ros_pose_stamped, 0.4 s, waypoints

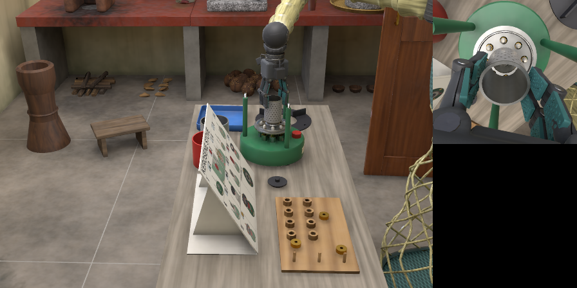R 658 -241 207, 0 0 -100, -99 -17 0, 58. Camera 1159 1412 943, -16 -87 -47, -98 19 -2
pose: {position: {x: 0.6581, y: -0.2408, z: 0.2065}, orientation: {x: 0.765, y: -0.644, z: 0.002, w: 0.001}}
gripper: {position: 0.0576}

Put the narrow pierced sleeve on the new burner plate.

pose: {position: {x: 0.6575, y: -0.2416, z: 0.1961}, orientation: {x: 0.765, y: -0.644, z: 0.002, w: 0.001}}
gripper: {position: 0.0478}
